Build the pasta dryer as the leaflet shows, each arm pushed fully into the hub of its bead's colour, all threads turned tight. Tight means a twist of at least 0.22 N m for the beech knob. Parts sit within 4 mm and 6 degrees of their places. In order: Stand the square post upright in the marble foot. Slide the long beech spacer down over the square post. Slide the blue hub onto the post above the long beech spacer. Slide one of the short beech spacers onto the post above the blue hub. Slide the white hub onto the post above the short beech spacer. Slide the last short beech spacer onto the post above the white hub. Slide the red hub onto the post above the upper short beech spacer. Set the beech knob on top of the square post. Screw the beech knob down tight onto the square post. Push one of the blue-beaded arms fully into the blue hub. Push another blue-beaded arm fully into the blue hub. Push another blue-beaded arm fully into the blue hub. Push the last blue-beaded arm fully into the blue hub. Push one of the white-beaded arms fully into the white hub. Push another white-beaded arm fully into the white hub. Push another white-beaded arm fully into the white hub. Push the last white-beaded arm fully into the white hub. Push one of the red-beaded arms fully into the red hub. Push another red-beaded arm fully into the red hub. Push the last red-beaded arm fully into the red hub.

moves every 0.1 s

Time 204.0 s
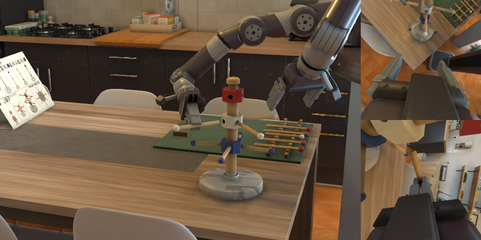C517 R510621637517541410517409462011e556557691 L565588578479579558594500534094e618494572

hold
R503499499
R502499500
hold
hold
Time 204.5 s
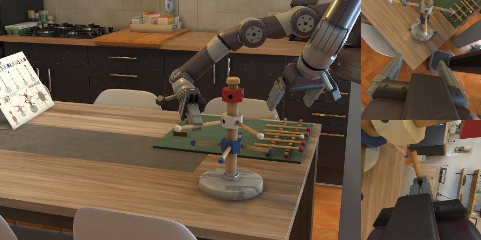C517 R510621636519541411519409463011e556558690 L565588578479579558594500534094e618494572

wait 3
R502498501
hold
hold
R502499500
hold
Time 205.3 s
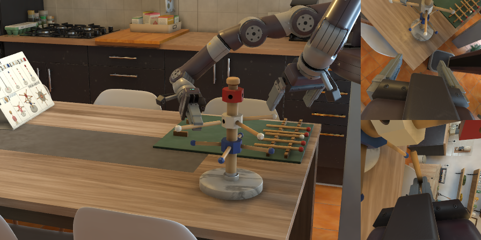C517 R511621636519541411518409463011e556558690 L565588578479579558594500534094e618494572

hold
R505498503
R509498506
R511498506
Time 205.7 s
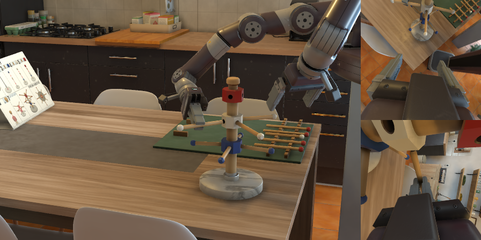C517 R512620638519541411519409463011e556554691 L565588578479579558594500534094e618494572

R511498505
R511499505
R512499505
R512498506500499501500
